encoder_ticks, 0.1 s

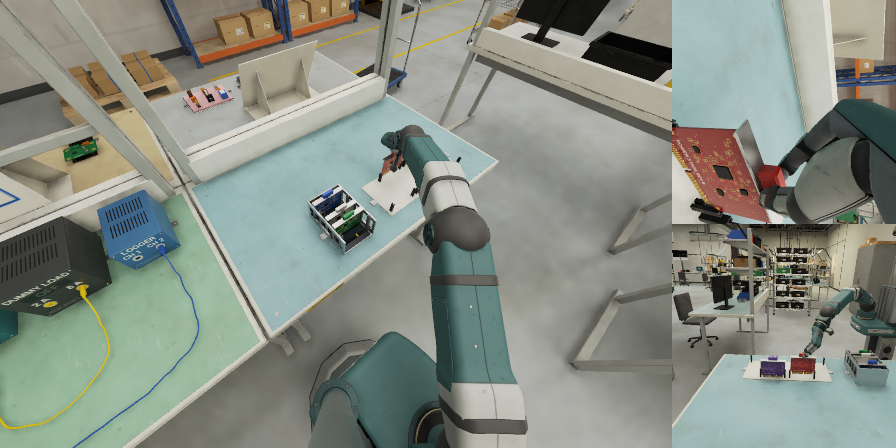R joints -51 64 44 22 -51, 595 634 132, 60 0 -80, 1 100 0, 0, tips 15 37 124, 16 58 125, 7 44 65. Torso joints 635. Base. Head 52 58. Camera -17 228 716, 33 42 -85, 79 -62 0
1468,2775,2543,2301,1464,0,15,37,124,16,58,125,7,44,65,635,0,0,2048,2639,2707

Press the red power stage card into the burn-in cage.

1468,2751,2525,2344,1465,0,18,62,113,21,33,113,7,45,63,635,0,0,2048,2637,2707
